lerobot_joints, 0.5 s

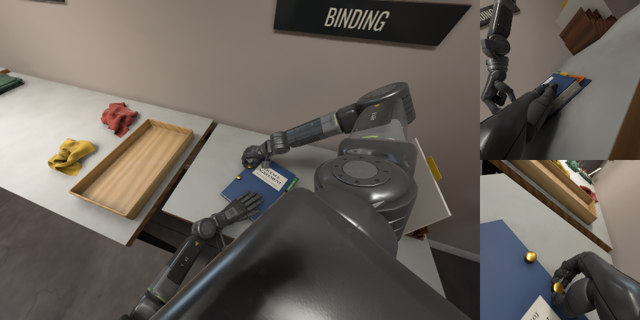R joints 63 81 -109 106 44 -13 33, 350 -380 815, 0 0 -100, 91 42 0, 11, tips 14 35 124, 26 59 125, 4 61 125, -10 43 56, -22 42 51. L joints 18 3 -72 75 -105 30 114, 207 -227 741, -3 -45 -89, 8 89 -45, 28, tips 50 -106 74, 26 -144 97, 4 -153 102, -18 -145 97, -40 -123 85. Torso joints 373. Base. Head -41 53. Camera 44 -49 1457, 46 -39 -80, -65 -76 0
{"right_j1.pos": 63.3, "right_j2.pos": 81.1, "right_j3.pos": -109.3, "right_j4.pos": 106.0, "right_j5.pos": 43.6, "right_j6.pos": -12.6, "right_j7.pos": 32.5, "right_grip.pos": 11, "right_thumb_x.pos": 14.0, "right_thumb_y.pos": 34.6, "right_thumb_z.pos": 123.8, "right_index_x.pos": 25.8, "right_index_y.pos": 59.1, "right_index_z.pos": 125.1, "right_middle_x.pos": 3.8, "right_middle_y.pos": 61.5, "right_middle_z.pos": 125.0, "right_ring_x.pos": -9.9, "right_ring_y.pos": 43.2, "right_ring_z.pos": 55.7, "right_little_x.pos": -21.8, "right_little_y.pos": 41.6, "right_little_z.pos": 50.8, "left_j1.pos": 18.4, "left_j2.pos": 3.0, "left_j3.pos": -72.0, "left_j4.pos": 75.4, "left_j5.pos": -105.0, "left_j6.pos": 29.8, "left_j7.pos": 114.2, "left_grip.pos": 29, "left_thumb_x.pos": 49.5, "left_thumb_y.pos": -105.7, "left_thumb_z.pos": 74.2, "left_index_x.pos": 26.4, "left_index_y.pos": -143.6, "left_index_z.pos": 96.7, "left_middle_x.pos": 4.1, "left_middle_y.pos": -153.5, "left_middle_z.pos": 101.7, "left_ring_x.pos": -17.8, "left_ring_y.pos": -145.0, "left_ring_z.pos": 97.3, "left_little_x.pos": -39.9, "left_little_y.pos": -122.8, "left_little_z.pos": 85.2, "t1.pos": 372.8, "forward.pos": 0.0, "left.pos": 0.0, "turn_left.pos": 0.0, "pan.pos": -40.9, "tilt.pos": 52.9}

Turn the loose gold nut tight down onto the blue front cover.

{"right_j1.pos": 62.9, "right_j2.pos": 81.0, "right_j3.pos": -108.8, "right_j4.pos": 106.0, "right_j5.pos": 42.8, "right_j6.pos": -12.4, "right_j7.pos": 33.3, "right_grip.pos": 0, "right_thumb_x.pos": 19.4, "right_thumb_y.pos": 64.2, "right_thumb_z.pos": 110.9, "right_index_x.pos": 21.0, "right_index_y.pos": 42.0, "right_index_z.pos": 118.2, "right_middle_x.pos": 5.2, "right_middle_y.pos": 45.0, "right_middle_z.pos": 117.2, "right_ring_x.pos": -10.0, "right_ring_y.pos": 43.5, "right_ring_z.pos": 55.6, "right_little_x.pos": -21.1, "right_little_y.pos": 40.8, "right_little_z.pos": 51.6, "left_j1.pos": 19.0, "left_j2.pos": 2.2, "left_j3.pos": -73.3, "left_j4.pos": 72.9, "left_j5.pos": -111.6, "left_j6.pos": 30.8, "left_j7.pos": 120.3, "left_grip.pos": 13, "left_thumb_x.pos": 50.6, "left_thumb_y.pos": -104.6, "left_thumb_z.pos": 76.0, "left_index_x.pos": 25.4, "left_index_y.pos": -129.6, "left_index_z.pos": 108.7, "left_middle_x.pos": 1.4, "left_middle_y.pos": -138.2, "left_middle_z.pos": 116.0, "left_ring_x.pos": -16.8, "left_ring_y.pos": -139.5, "left_ring_z.pos": 103.4, "left_little_x.pos": -40.2, "left_little_y.pos": -122.9, "left_little_z.pos": 85.0, "t1.pos": 372.3, "forward.pos": 0.0, "left.pos": 0.1, "turn_left.pos": 0.0, "pan.pos": -40.8, "tilt.pos": 52.9}
